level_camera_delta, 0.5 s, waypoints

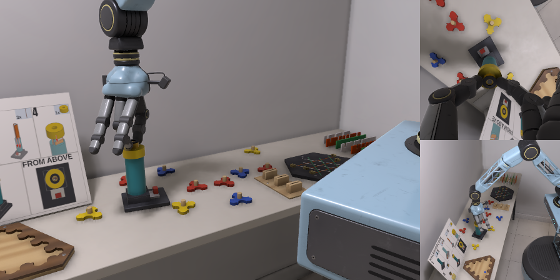R -194 247 824, -1 100 -1, -26 -1 -96, 25, tips 0 -26 176, 30 124 157, 0 22 178, -30 118 162. Camera 424, 0 30 96, 100 2 0

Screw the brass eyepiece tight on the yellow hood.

R500500500500615499483t500510496i500485512m500484494r500487509
